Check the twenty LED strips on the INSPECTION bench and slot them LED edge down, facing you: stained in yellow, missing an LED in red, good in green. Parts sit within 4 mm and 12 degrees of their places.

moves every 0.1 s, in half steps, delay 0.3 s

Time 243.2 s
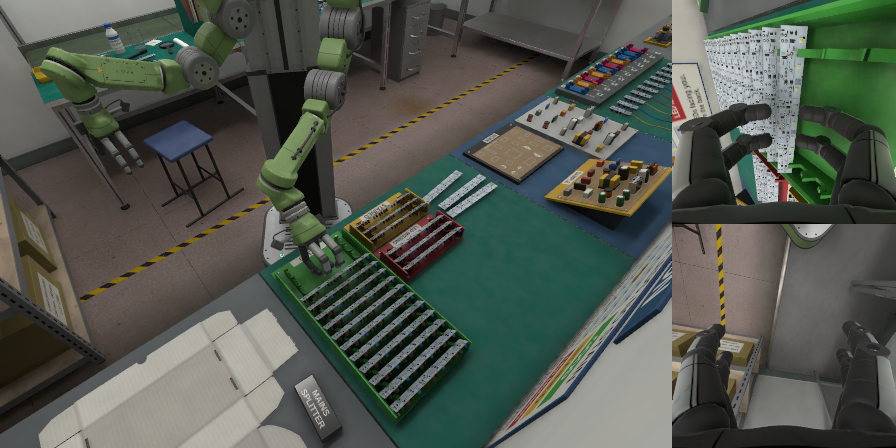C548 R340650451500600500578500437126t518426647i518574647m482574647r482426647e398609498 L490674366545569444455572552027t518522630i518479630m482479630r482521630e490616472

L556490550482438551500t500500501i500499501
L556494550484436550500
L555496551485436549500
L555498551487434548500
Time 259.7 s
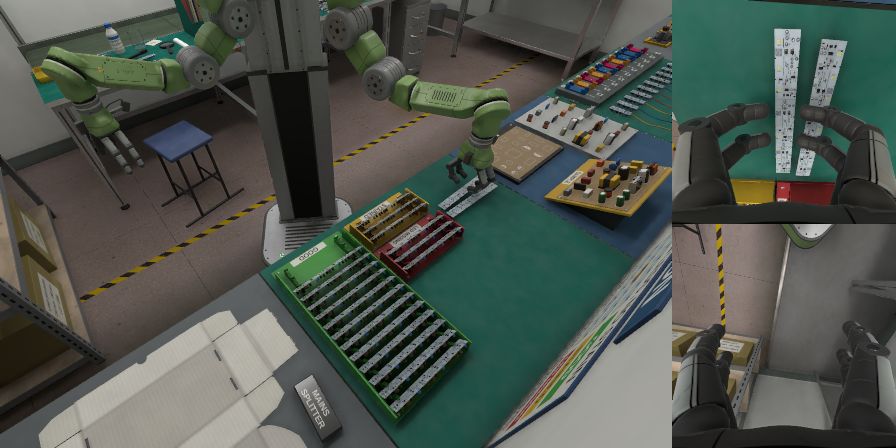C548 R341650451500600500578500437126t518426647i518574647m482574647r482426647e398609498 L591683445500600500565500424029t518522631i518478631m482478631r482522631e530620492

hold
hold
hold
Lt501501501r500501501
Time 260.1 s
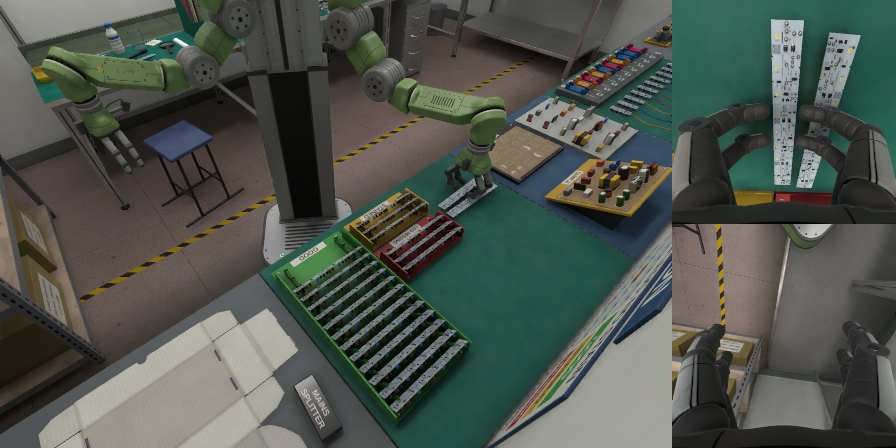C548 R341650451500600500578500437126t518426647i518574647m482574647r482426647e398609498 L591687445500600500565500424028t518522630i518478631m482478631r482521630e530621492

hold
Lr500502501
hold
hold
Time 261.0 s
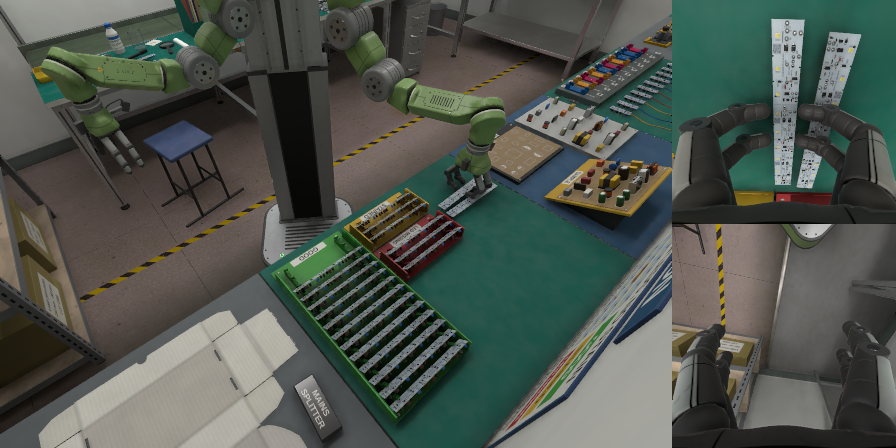C548 R341650451500600500578500437126t518426647i518574647m482574647r482426647e398609498 L591687445500600499564499424024t519519631i518480631m482480631r482519630e530621492

Lt500499499i500506497m500506497r500495498
hold
L498502504i500505497m500505497
L498492504i500504498
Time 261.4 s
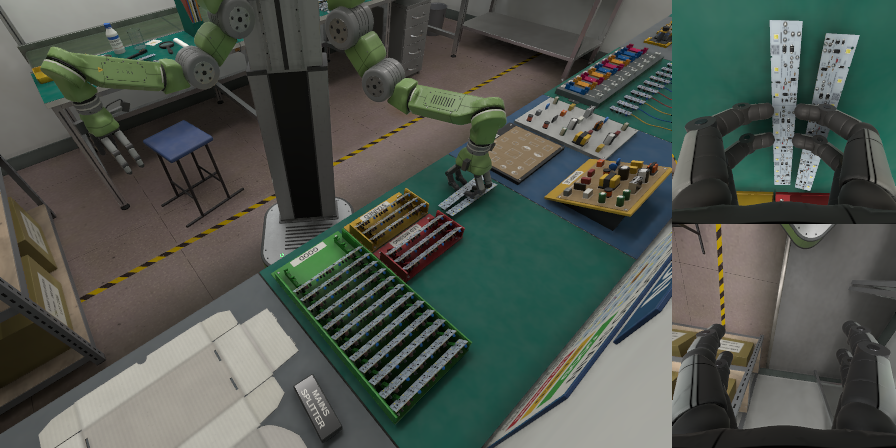C548 R341650451500600500578500437126t518426647i518574647m482574647r482426647e398609498 L591687445500600499565499424020t519517631i518482631m482482631r482517631e530621492

L499474503m500504498
L501442502
L495420499i500503499
L468420482495500496500
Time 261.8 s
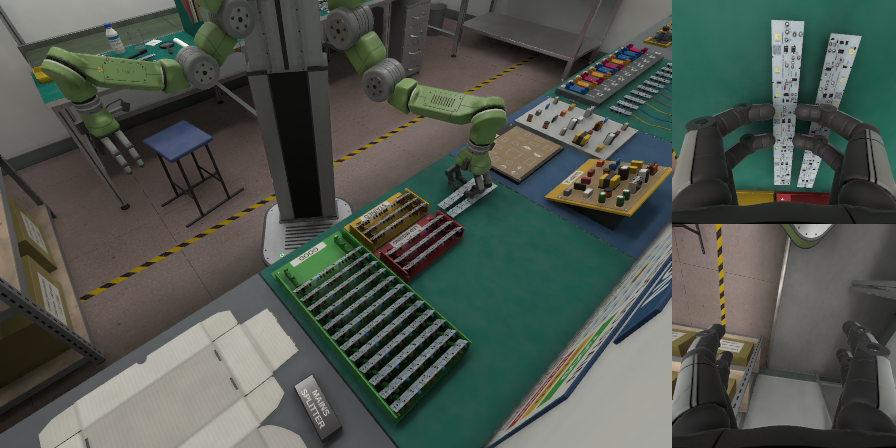C548 R341650451500600500578500437126t518426647i518574647m482574647r482426647e398609498 L591687445500600500565500424019t519518630i518483630m482483630r482518631e530621492

L438434460490500492500r500494497
L415458446485500488500
L407478440483502487500
L403492437483502487500
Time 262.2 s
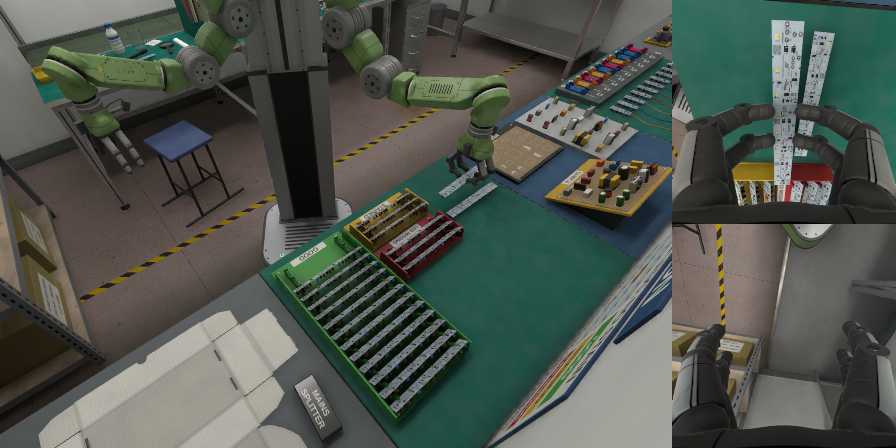C548 R341650451500600500578500437126t518426647i518574647m482574647r482426647e398609498 L587672443502600497565497424019t519518630i518483630m482483630r482518631e528619493

L403498437483500487500
L403502437480500486500
L403502437480502486500t500498498
L403500437481502488500
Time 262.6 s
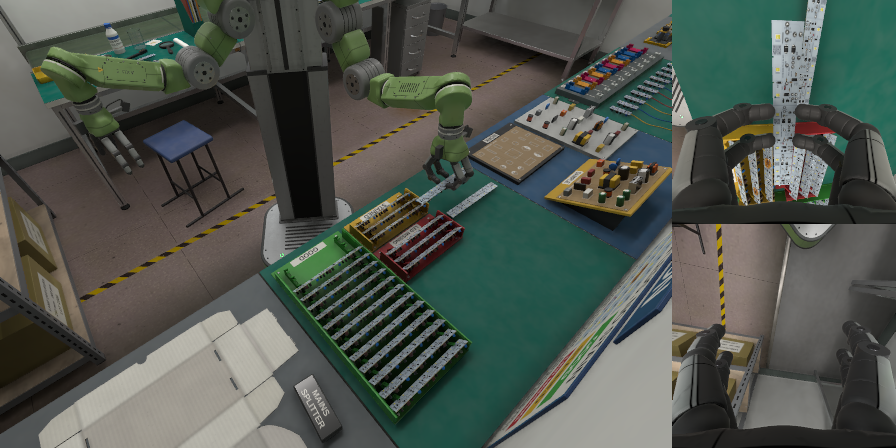C548 R341650451500600500578500437126t518426647i518574647m482574647r482426647e398609498 L568668430512598486563482424019t519518630i518483630m482483630r482518631e516623498

L403500437481500488500
L403500437480500486500m500504499
L403500437482502485500
L405500436482502485500
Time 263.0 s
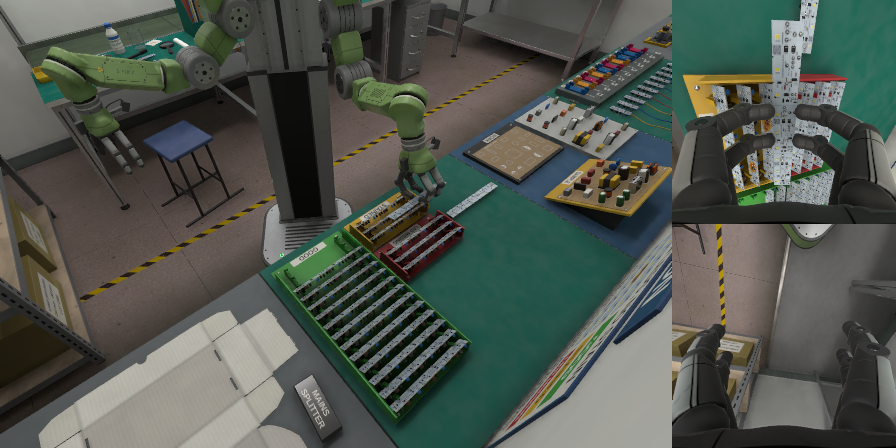C548 R341650451500600500578500437126t518426647i518574647m482574647r482426647e398609498 L548668416522594474560466428019t519518630i518483630m482483630r482518630e509626503

L405500436480502486500
L405502436481502488500
L405500436483502487500
L405500436482500485500m500504498r500494497
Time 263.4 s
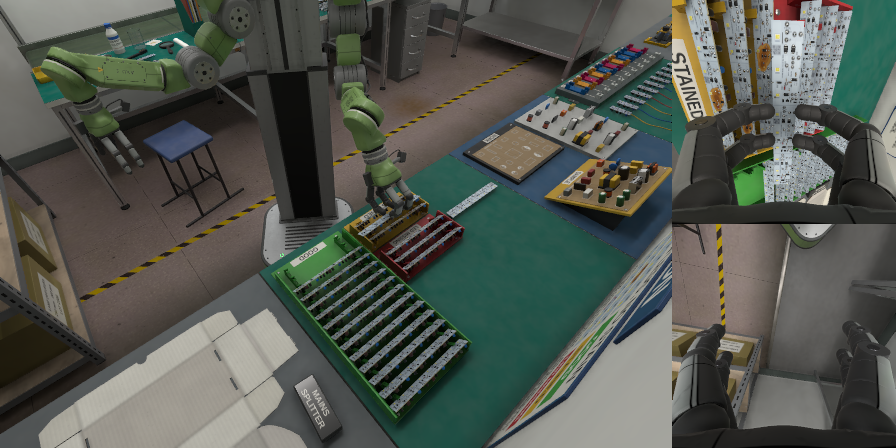C548 R341650451500600500578500437126t518426647i518574647m482574647r482426647e398609498 L529668403531587462555451433019t519518630i518483630m482483631r482517630e506627503

L403500437482502485500t500499499
L403502437482502485500
L410506440483502487500
L425520450485502491500
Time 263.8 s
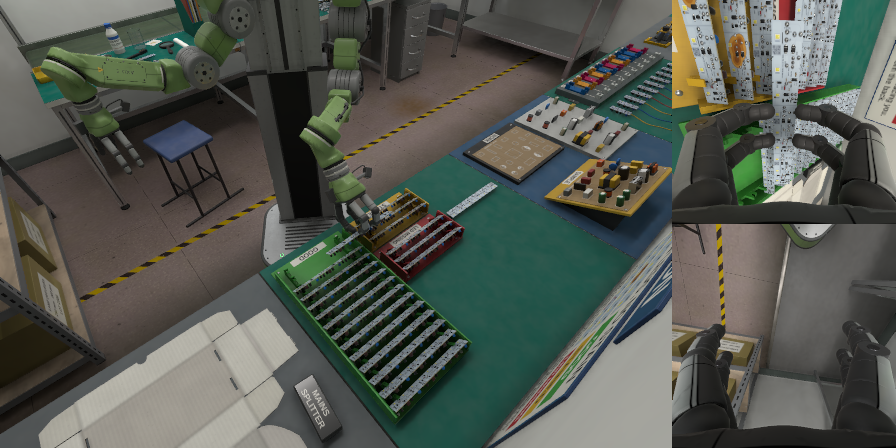C548 R341650451500600500578500437126t518426647i518574647m482574647r482426647e398609498 L509668389540578452549437440019t519518630i518483630m482483631r482517630e502627496

L445534463489502493500i500503499
L472540482
L493534497
L504520502
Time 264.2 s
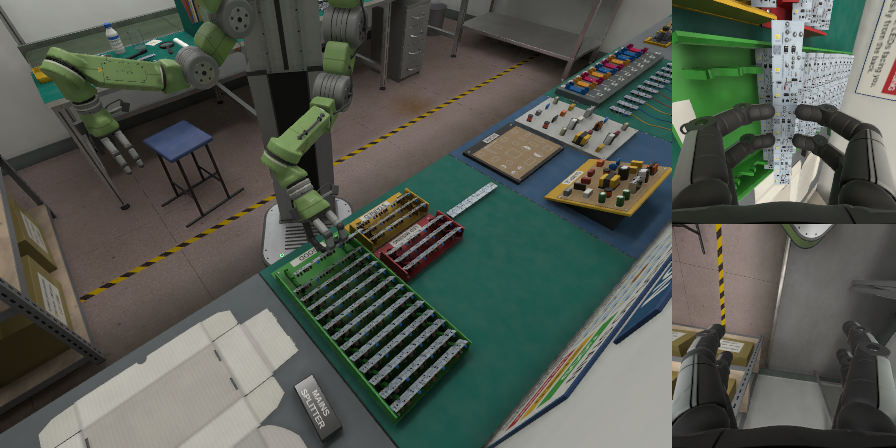C548 R340650451500600500578500437126t518426647i518574647m482574647r482426647e398609498 L491671377546568443542427447019t519518629i518483630m482483630r482517630e494625485

hold
Lt500499500
Lr500494496
hold
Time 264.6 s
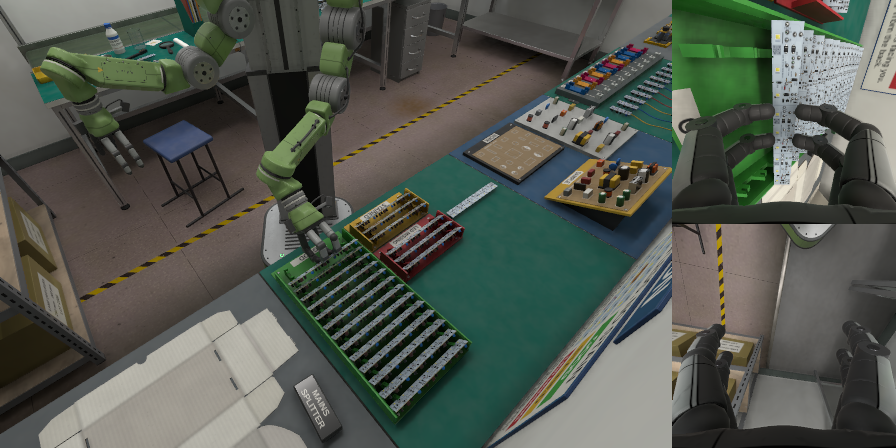C548 R341650451500600500578500437126t518426647i518574647m482574647r482426647e398609498 L489677376547567442542426448019t519518629i518483630m482483631r482517630e492624482

hold
hold
hold
L504498502
hold
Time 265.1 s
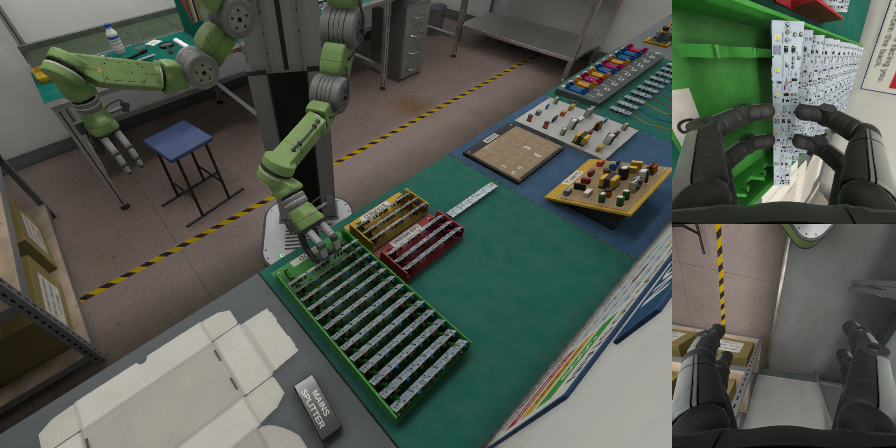C548 R340650451500600500578500437126t518426647i518574647m482574647r482426647e398609498 L489677375546567442542426448019t519518630i518483630m482483630r482517630e492624482

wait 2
L499504505498498501500
L495510510
L494514513
L494514513
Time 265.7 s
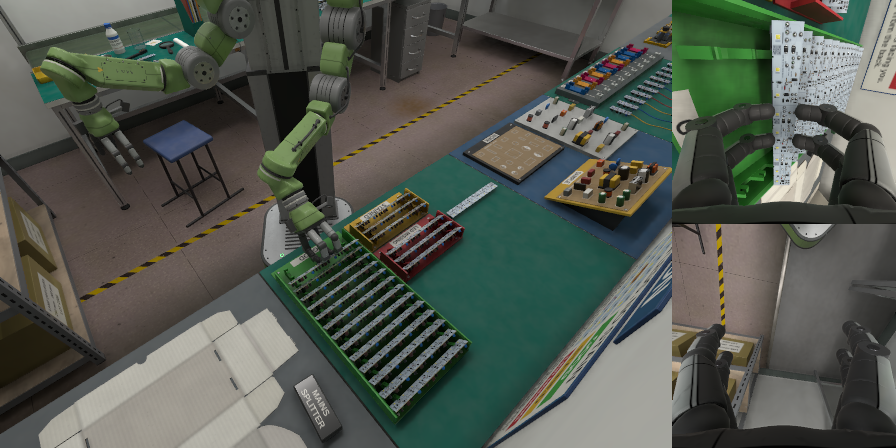C548 R340650451500600500578500437126t518426647i518574647m482574647r482426647e398609498 L489677376546567442542426448019t519518630i518483630m482483630r482517630e492624482

L494514513
L495512510
L498508508
hold
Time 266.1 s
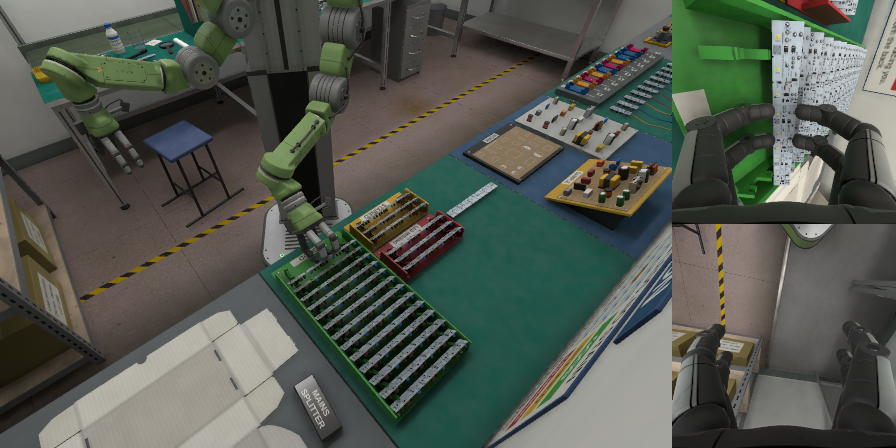C548 R340650451500600500578500437126t518426647i518574647m482574647r482426647e398609498 L488679377547567442542425449019t519518630i518483630m482483630r482517630e492625483

L501500502500500500500
hold
hold
hold
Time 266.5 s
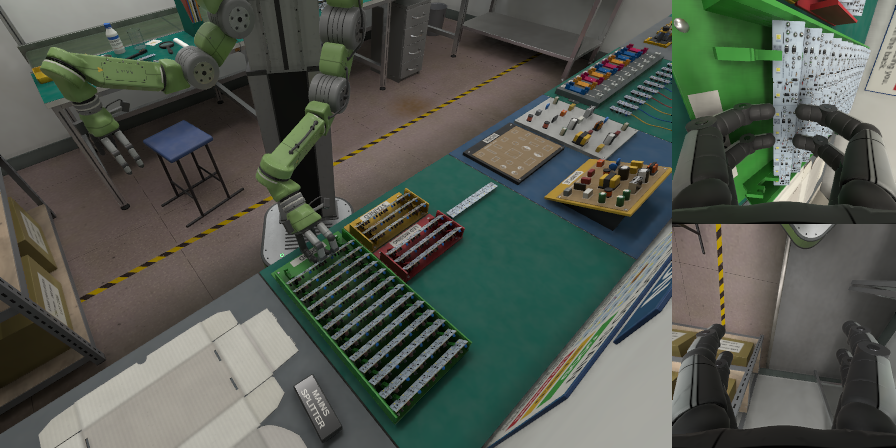C548 R340650451500600500578500437126t518426647i518574647m482574647r482426647e398609498 L487681379547567442542425449019t519518630i518483630m482483630r482518630e492625483

hold
L502500503t500499500i500501500m500502500r500497499
L502502503t500499500i500501500m500501500r500499500
Lt500501500i500499500m500499500r500501500
L500500504t500502500i500498500m500498500r500502500
L496492509t500503500i500496500m500496500r500503500
L492476514t500503500
L495452519501500502500t500502500i500496500m500497500
L508434521504500502500m500498500r500501500
L543442532512500509500
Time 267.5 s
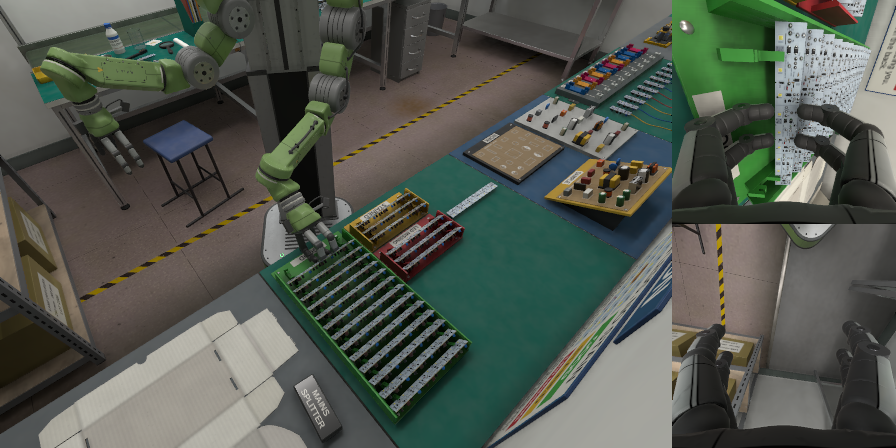C548 R340650451500600500578500437126t518426647i518574647m482574647r482426647e398609498 L486681379547567442542425448023t519520630i518482630m482482630r482520630e492625484

L581464544518500515500
L603482550523500519500
L607490549525500518500
L606494550525500518500
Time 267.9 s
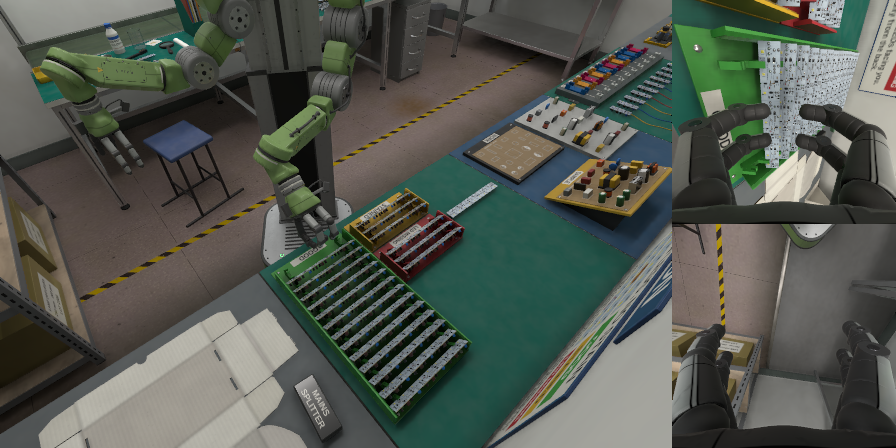C548 R340650451500600500578500437126t518426647i518574647m482574647r482426647e398609498 L487671383545569443543427447028t519522630i518478630m482479630r482521630e495626489

L604498551525500518500
L604498551526500519500
L603498550526500519500
L605498548525500518500
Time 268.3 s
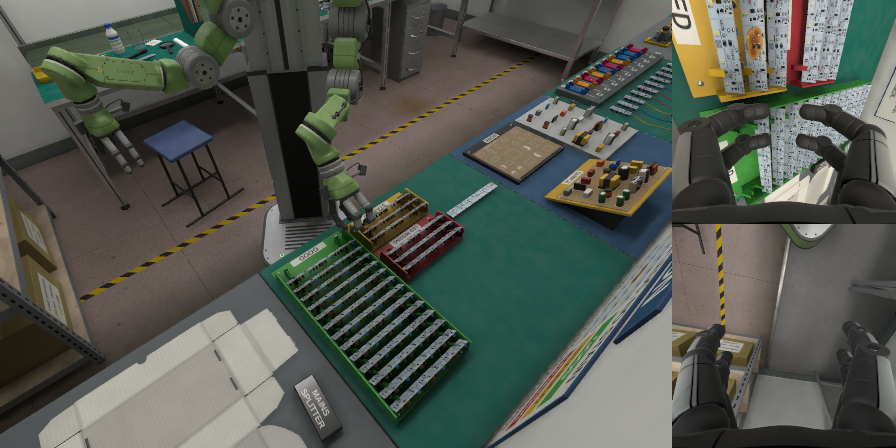C548 R341650451500600500578500437126t518426647i518574647m482574647r482426647e398609498 L507668393535582455551443436029t519522630i518478631m482478630r482521630e503627496

L606498550525500518500
L606498550525500518500
L604500551523500519500
L603502550521502515500
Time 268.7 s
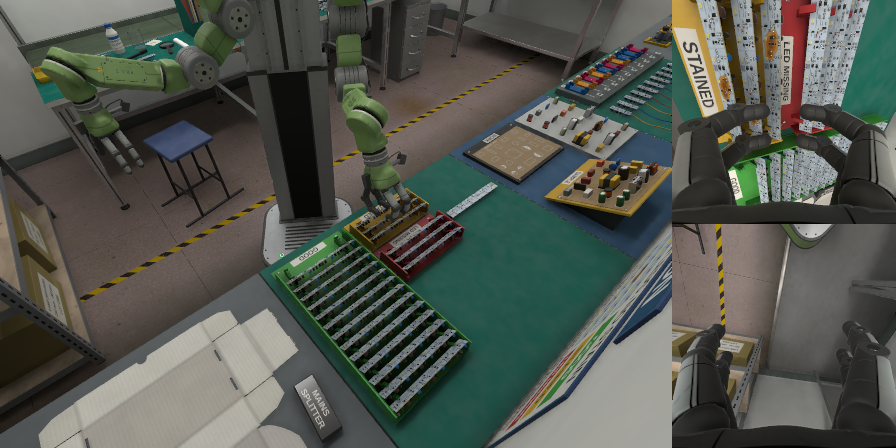C548 R341650451500600500578500437126t518426647i518574647m482574647r482426647e398609498 L530668405521594473558466426029t519522630i518478631m482478630r482521630e507625497

L601506551520502514500
L596508546516500511500
L591510545511500507500
L582512541509500504500
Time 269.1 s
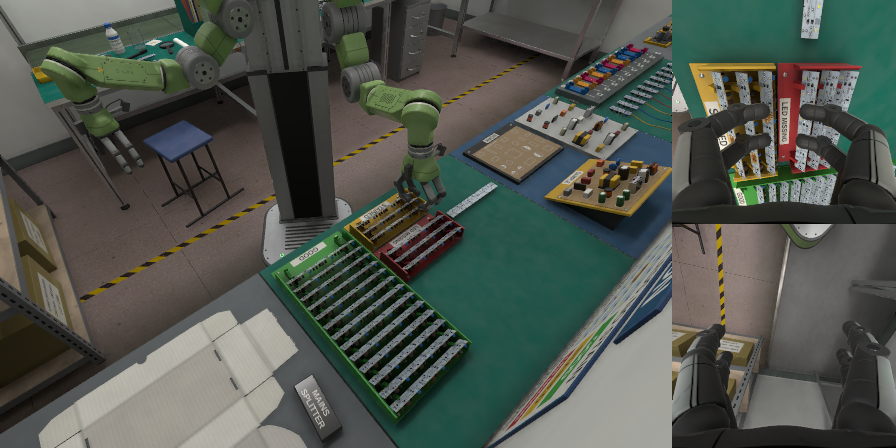C548 R341650451500600500578500437126t518426647i518574647m482574647r482426647e398609498 L552668415508599488560486422029t519522630i518478630m482478630r482521630e515622491

L575514538507500503500
L569514535
L563514534503500501500
L558514533
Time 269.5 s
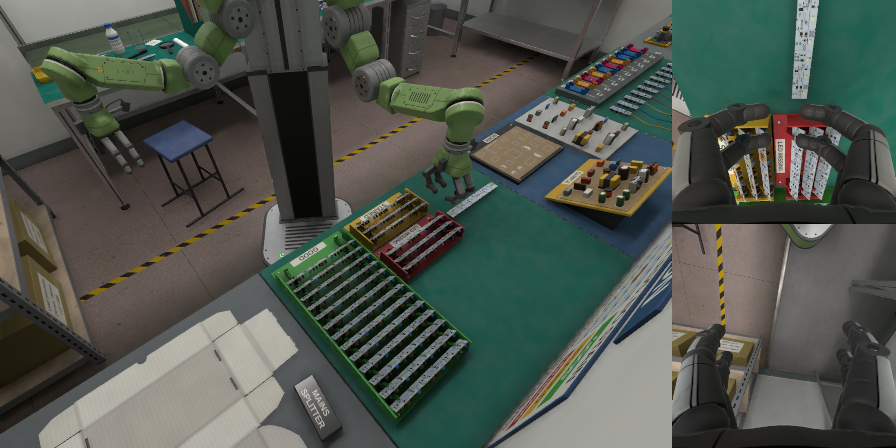C548 R341650451500600500578500437126t518426647i518574647m482574647r482426647e398609498 L569670423501600497561497421029t519522630i518478630m482478630r482521630e524619487

L557514531
L557516531
L555514529
L545512524
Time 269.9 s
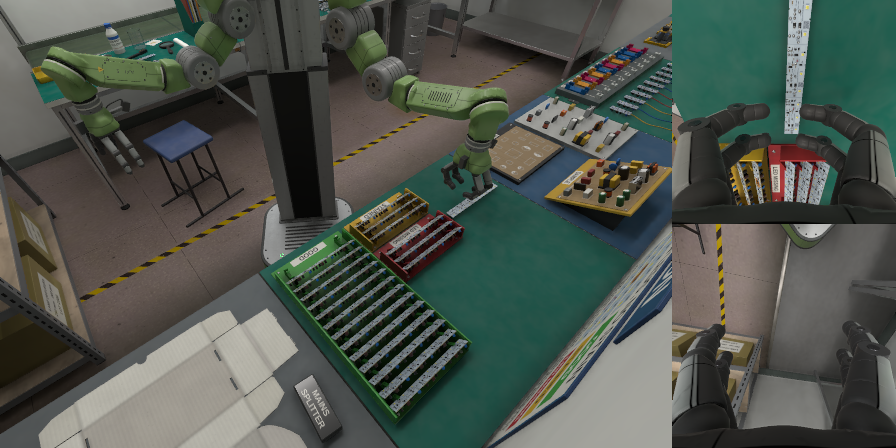C548 R341650451500600500578500437126t518426647i518574647m482574647r482426647e398609498 L583674430499600500561500421029t519522630i518478630m482478630r482521630e530617486

L532508518
L515504509
L505498504
hold
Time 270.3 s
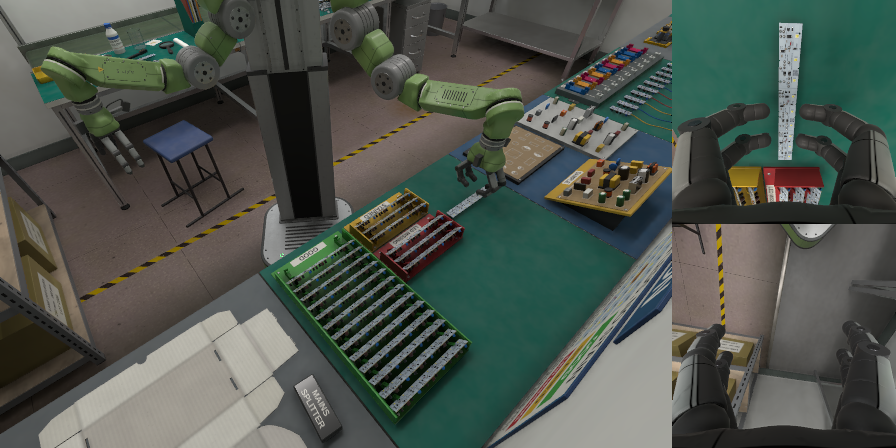C548 R341650451500600500578500437126t518426647i518574647m482574647r482426647e398609498 L594677436499600500561500421029t519522630i518478630m482478630r482521630e536616486

hold
hold
hold
hold
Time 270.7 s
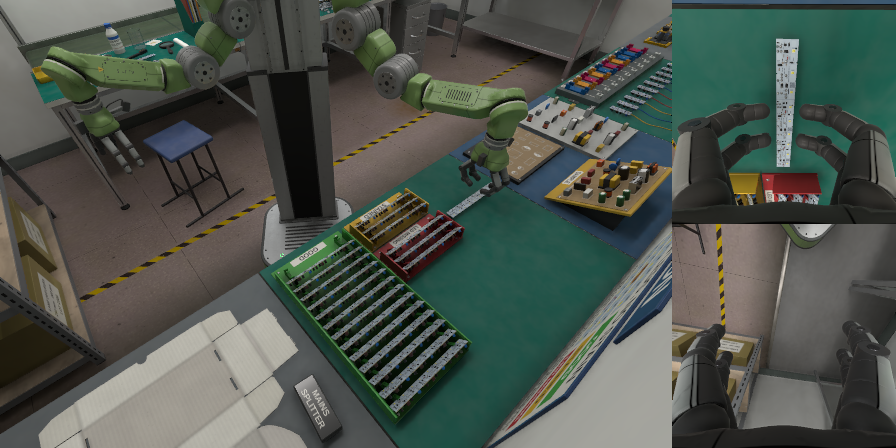C548 R341650451500600500578500437126t518426647i518574647m482574647r482426647e398609498 L598678438500600500561500421029t519522630i518478630m482478630r482521630e537616486

L498498501
L496498500
hold
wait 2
L497510499
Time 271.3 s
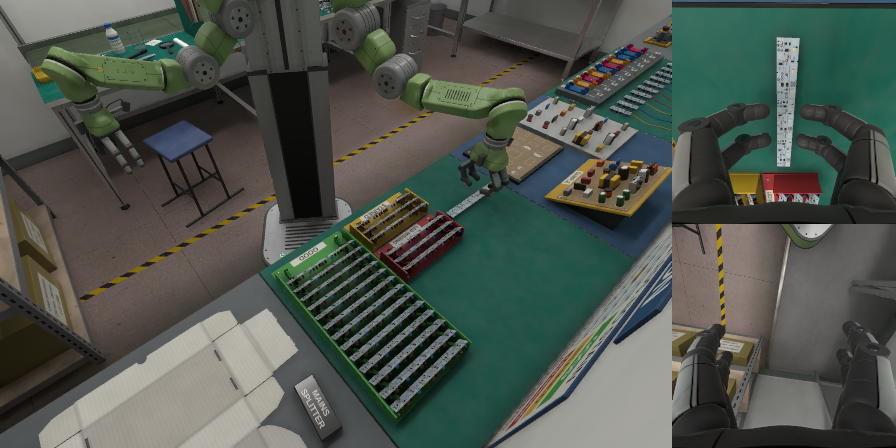C548 R341650451500600500578500437126t518426647i518574647m482574647r482426647e398609498 L597678438500600500561500421029t519522630i518478630m482478630r482521630e537616486

L493522497
L492532495
L495536496
L496534498499500498500
L498526501
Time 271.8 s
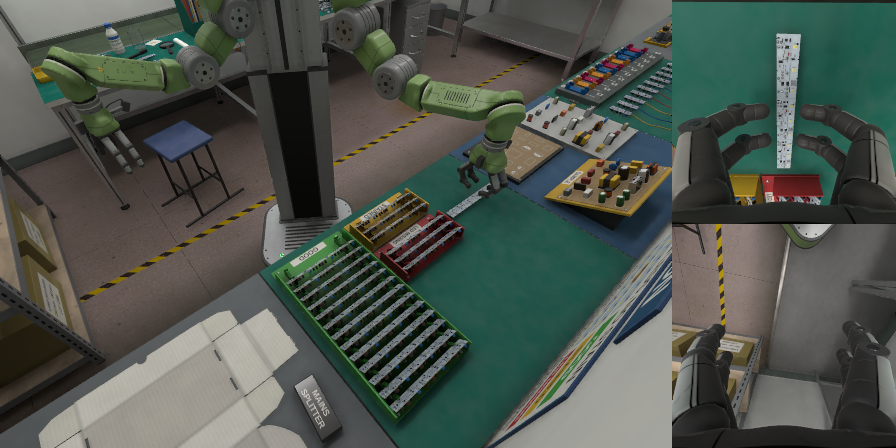C548 R341650451500600500578500437126t518426647i518574647m482574647r482426647e398609498 L597680437500600500561500421029t519522630i518478630m482478630r482521630e537617486

L497514502
hold
hold
hold
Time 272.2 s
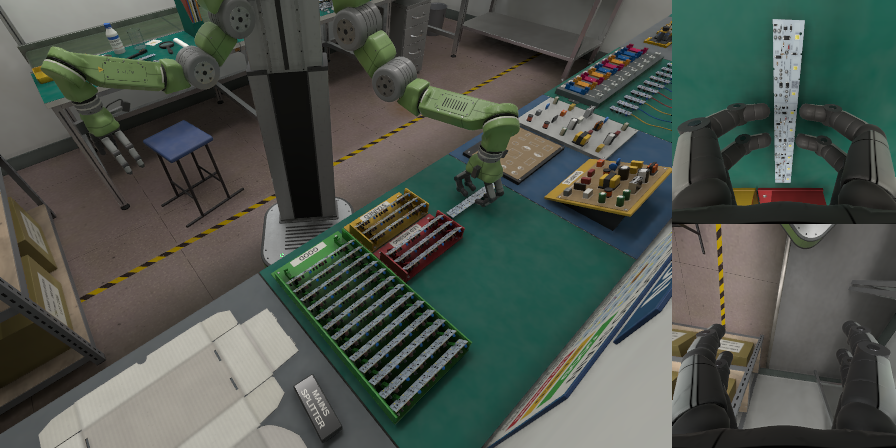C548 R341650451500600500578500437126t518426647i518574647m482574647r482426647e398609498 L596687436500600500561500421029t519522630i518478630m482478630r482521630e536618485

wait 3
L503500501t500494500i500505500m500505500r500495500
L504500502
L504500502i500505500
Lt500502500i500502500m500499500r500500501
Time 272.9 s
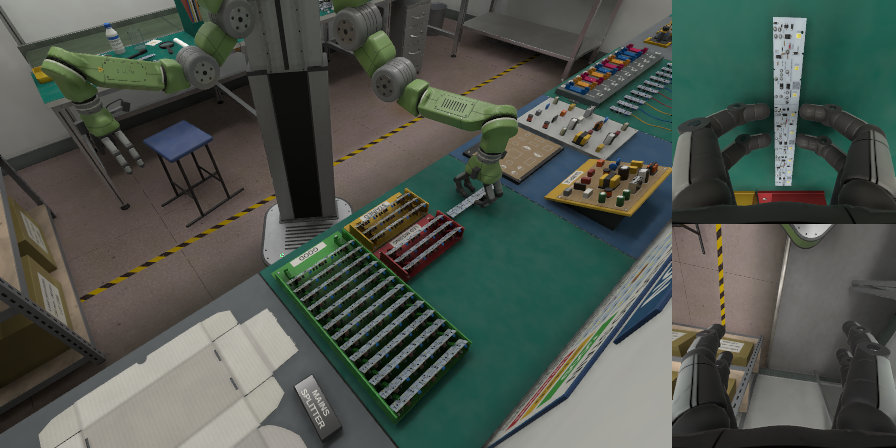C548 R341650451500600500578500437126t518426647i518574647m482574647r482426647e398609498 L596688436501600500561499421029t519522630i518478630m482478630r482521630e536618486

Lt499500499i500503498m500503498r500497498
Lt499498498i500505497m500506497r500495497
hold
L498498501t500498499
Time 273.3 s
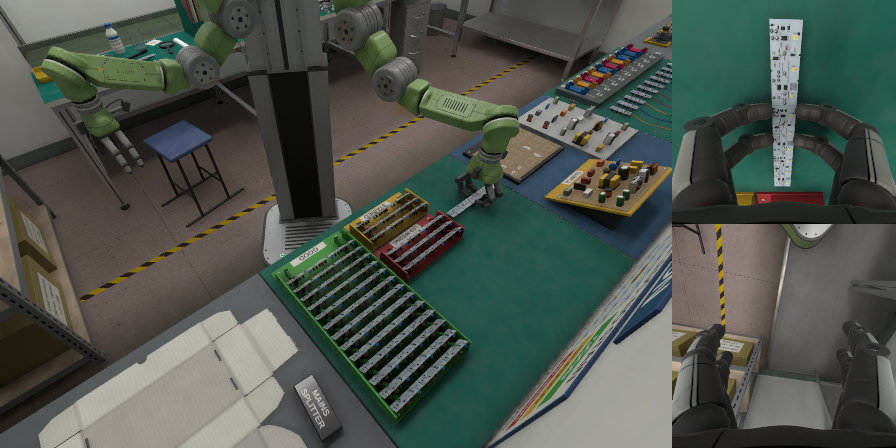C548 R341650451500600500578500437126t518426647i518574647m482574647r482426647e398609498 L597688436501600500561499421022t519519631i518481631m482481631r482518631e537618485

L498486501i500504499m500504499r500496499
L498470501
L499444503i500503499
L496422500500504500500
L475412490496520498500r500496498
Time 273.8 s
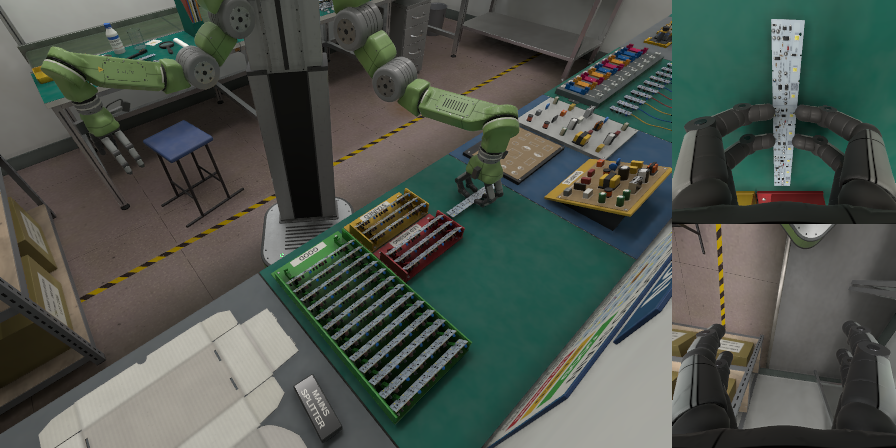C548 R341650451500600500578500437126t518426647i518574647m482574647r482426647e398609498 L596687436501600500561499421019t518518630i518483629m482483629r482517630e537618485

L447418474493540493500
L419444463490560487500
L402468455490574483500
L394488450491580482500
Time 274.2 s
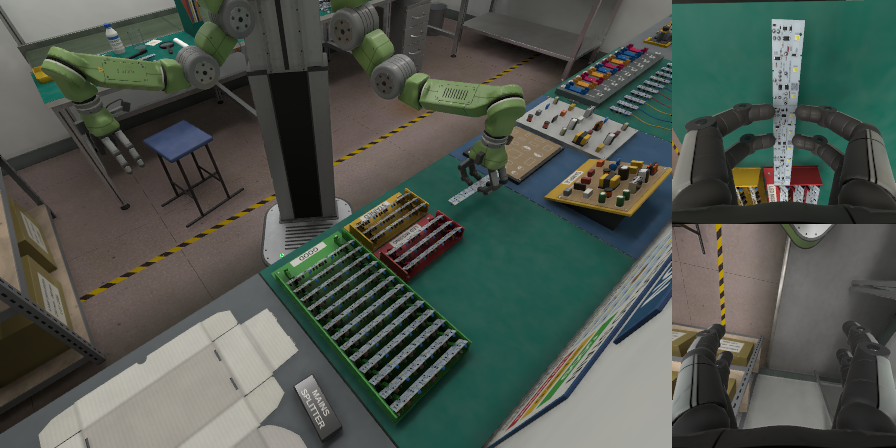C548 R341650451500600500578500437126t518426647i518574647m482574647r482426647e398609498 L595673436501600498556498417019t518518630i518483630m482483630r482517630e535616486

L393494448492580479500
L394500450493578476500
L394500450493578474500
L397500450497576472500
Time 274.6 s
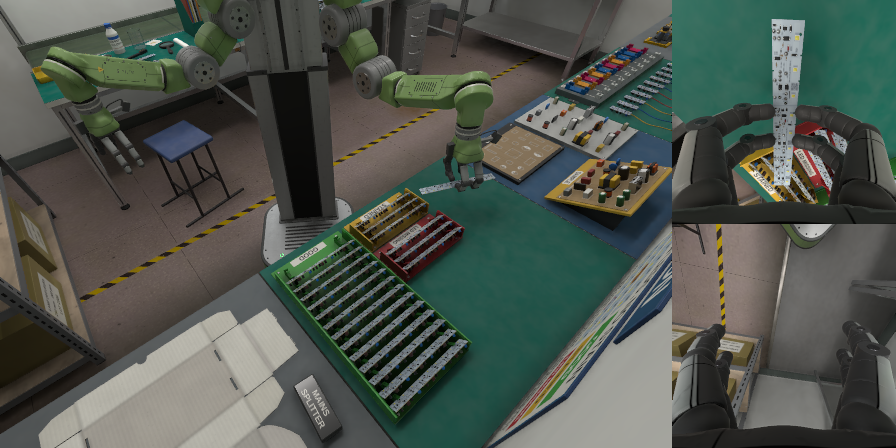C548 R341650451500600500578500437126t518426647i518574647m482574647r482426647e398609498 L576665426510599489511488401019t518518630i518483630m482483630r482517630e522619491

L397500450498576471500
L397500450501576467500
L397500450501574464500
L397502450503572463500
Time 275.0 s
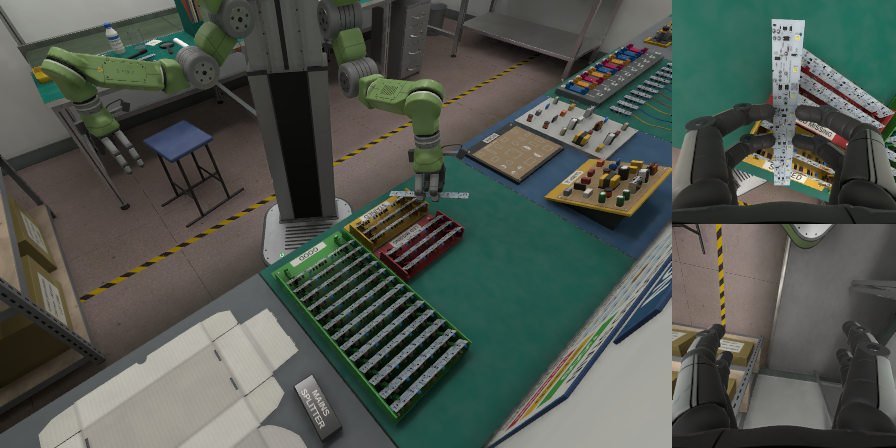C548 R341650451500600500578500437126t518426647i518574647m482574647r482426647e398609498 L555665415519595477455488412019t518518630i518483630m482483630r482517630e511622498

L397502450505572462500
L397500450507570458500
L397500450509568457500
L397500450510566454500
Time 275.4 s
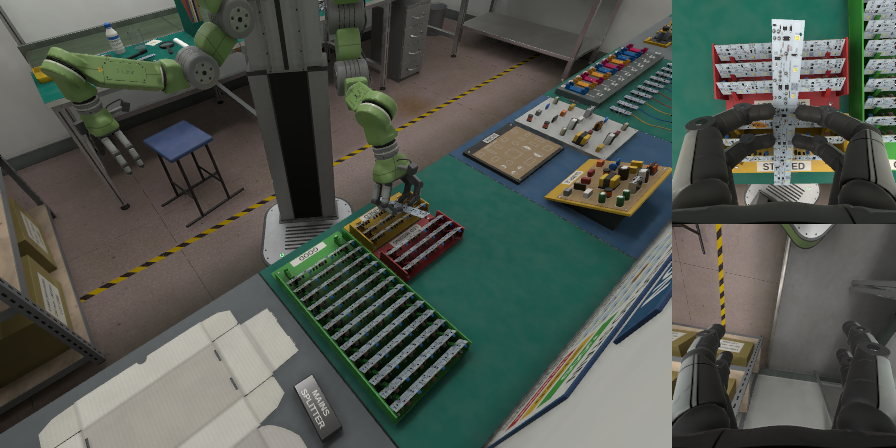C548 R341650451500600500578500437126t518426647i518574647m482574647r482426647e398609498 L533665405528590466415507447019t518518630i518483630m482483630r482517630e507623501

L399500449511566453500
L397500450515564451500
L397502450515562448500
L397506450517560447500
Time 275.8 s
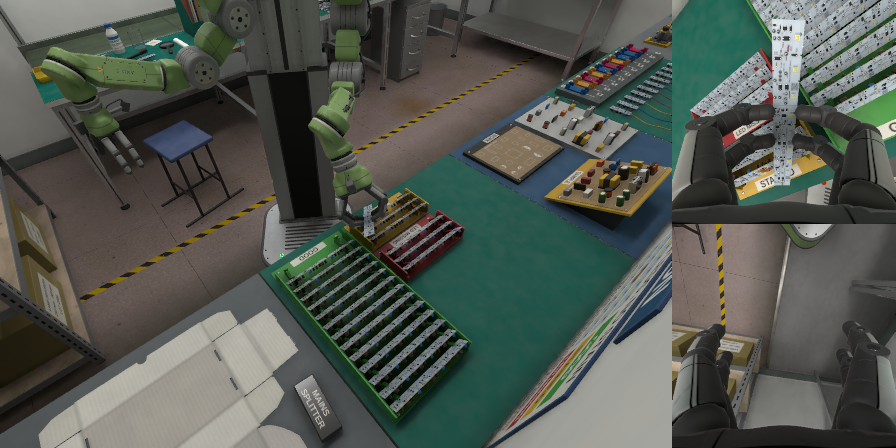C548 R341650451500600500578500437126t518426647i518574647m482574647r482426647e398609498 L515665395536583457407534488019t518518630i518483630m482483630r482517630e503622497

L404514454516554450500
L430532466512540462500
L460550480507524477500
L484550493504510491500
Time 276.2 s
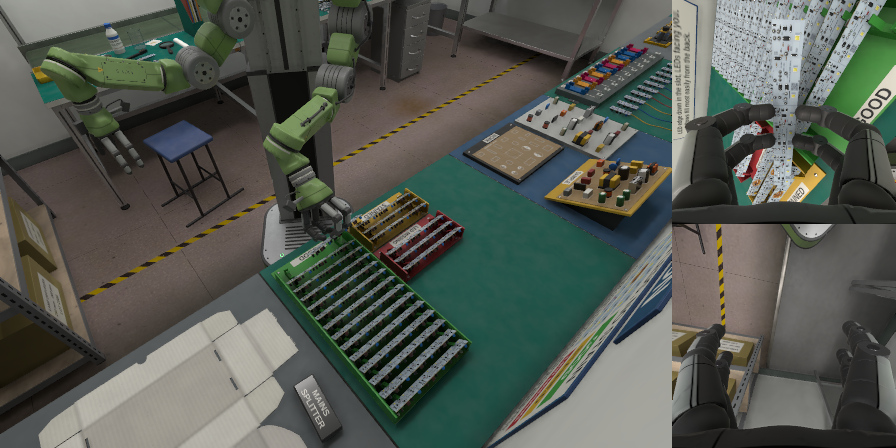C548 R341650451500600500578500437126t518426647i518574647m482574647r482426647e398609498 L490666383544572446435567536019t518518630i518483630m482483630r482517630e495620487

L497538499
L504520502
hold
hold
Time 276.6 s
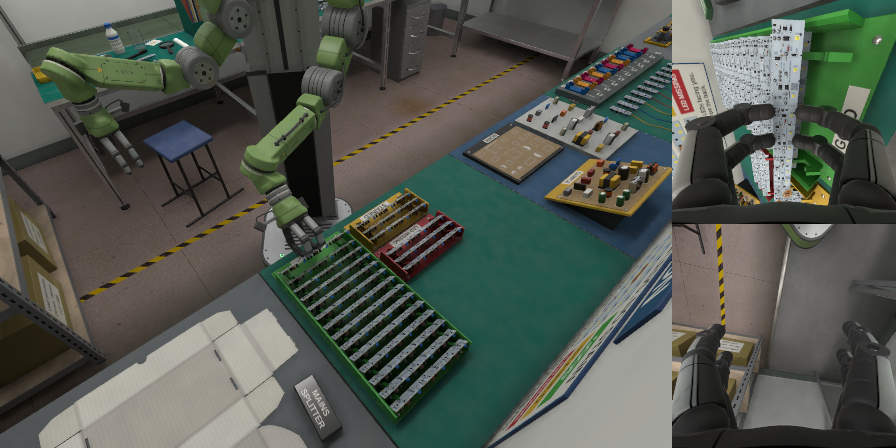C548 R340650451500600500578500437126t518426647i518574647m482574647r482426647e398609498 L480673378547566442458575552019t518518630i518483630m482483630r482517630e488618480

hold
hold
hold
hold
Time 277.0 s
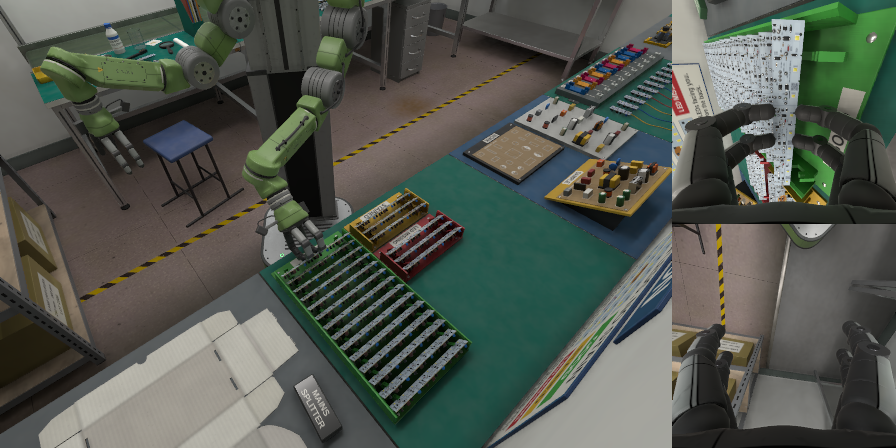C548 R340650451500600500578500437126t518426647i518574647m482574647r482426647e398609498 L480677378547567442458575552019t518518630i518483630m482483630r482517630e488619480

L504498502i499502499m499504498r499496498
Li499502499m499504498r499496498
Li499502499m499504498r499496498
Li499502499m499504498r499496498
Li499502499m499504498r499496498
Li499502499m499504498r499496498
L500504507501500502500i499502499m499504498r499496498
L497508511503500505500i499502499m499504498r499496498
L494512513i499502499m499504498r499496498
L494512513i499502499m499504498r499496498
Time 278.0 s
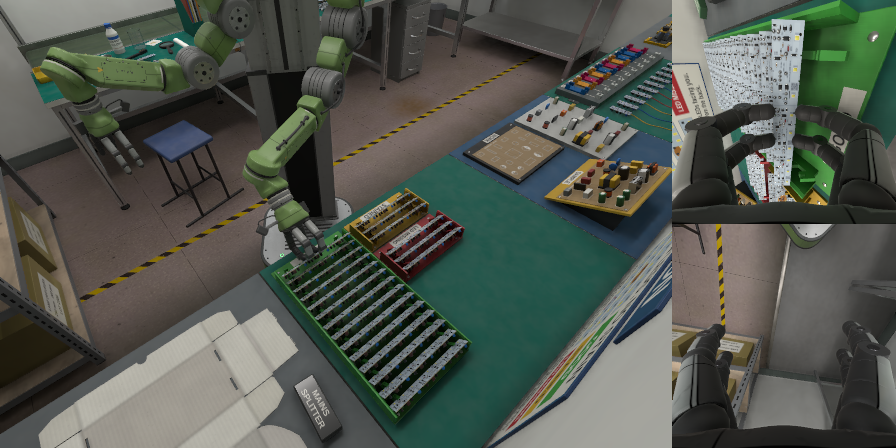C548 R340650451500600500578500437126t518426647i518574647m482574647r482426647e398609498 L480677378547567442458575552019t518518630i518483630m482483630r482517630e488619480

L494514513i499502499m499504498r499496498
L495512510i499502499m499504498r499496498
L497506507i499502499m499504498r499496498
Li499502499m499504498r499496498
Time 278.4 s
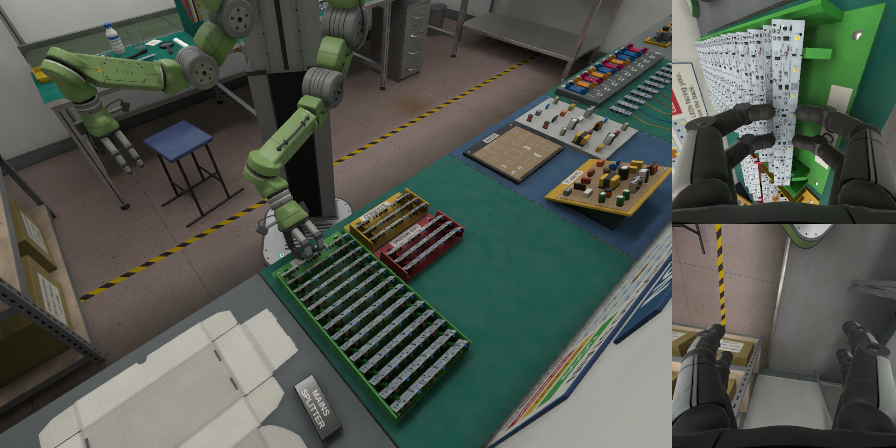C548 R341650451500600500578500437126t518426647i518574647m482574647r482426647e398609498 L479679380545568443457573553019t518518630i518483630m482483630r482517630e488619481

Li499503499m499504498r499496498
Li499503499m499504498r499496498
Li499503499m499504498r499496498
Li499503499m499504498r499496498
Li499503499m499504498r499496498
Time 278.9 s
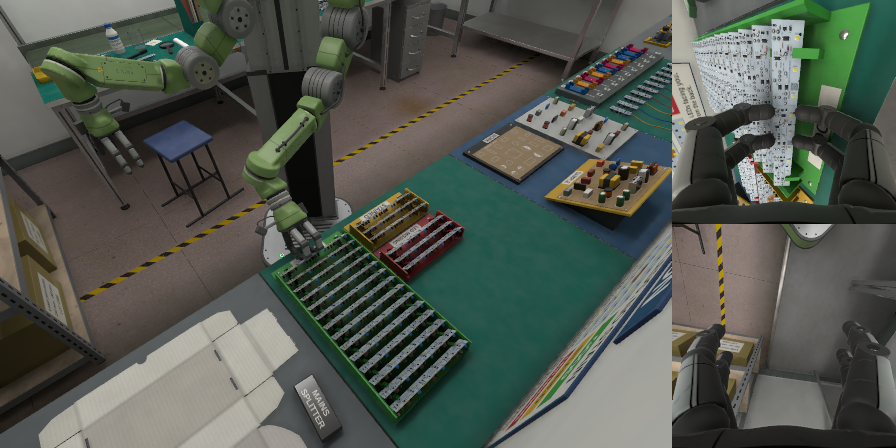C548 R341650451500600500578500437126t518426647i518574647m482574647r482426647e398609498 L478681381545568443457573553019t518518630i518483630m482483630r482517630e488620481

Li499503499m499504498r499496498
Li499503499m499505498r499496498
Li499503499m499505498r499496498
Li499502500m499503499r499497499
Lt500499500i500501500m500501500r500499500
L499502503t500501500i500499500m500499500r500501500
Lt500502500r500502500
L499500503t500503500i500498500m500498500r500503500
L497492507t500503500i500498500m500498500r500503500
L493482511t500506501i500494500m500494500r500506500
L486464520501500502500t500511502i500487500m500487500r500511500
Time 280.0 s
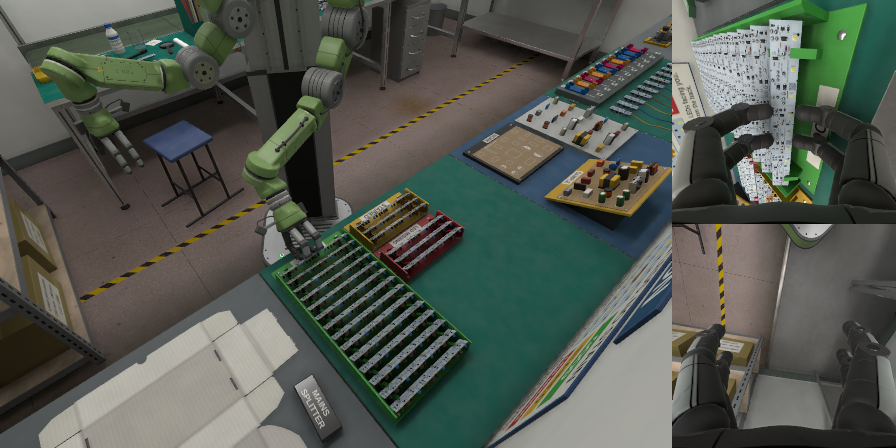C548 R341650451500600500578500437126t518426647i518574647m482574647r482426647e398609498 L478681381545568443457573553022t518519630i518481630m482481630r482518630e488620481

L483448527505500504500i500490500m500490500
L489426521513500511500e506492506
L498408508522500517500
L502398499528500523500
